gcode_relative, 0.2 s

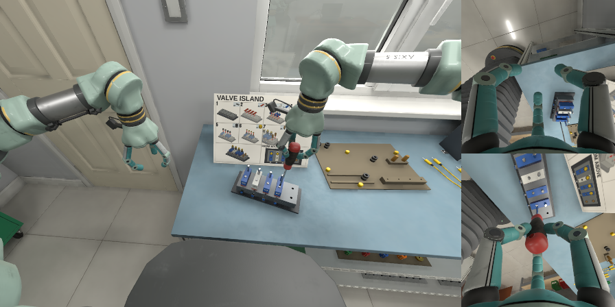R 488 -143 1022, 1 1 -100, 48 -88 -1, 25, tips 0 -21 145, 17 9 145, -19 9 146. L 457 278 980, 0 1 -100, 96 27 0, 62, tips 0 39 147, 34 -19 146, -34 -20 146. Base. Head 5 46. Camera 107 7 1393, 69 6 -72, 8 -100 0

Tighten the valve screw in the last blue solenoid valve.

T1 G91 G1 X0.0 Y2.0 Z-0.2 A0.0 B0.0 C21.4 S9.9
T2 G91 G1 X0.0 Y0.0 Z0.0 A0.0 B0.0 C0.0 S62.4
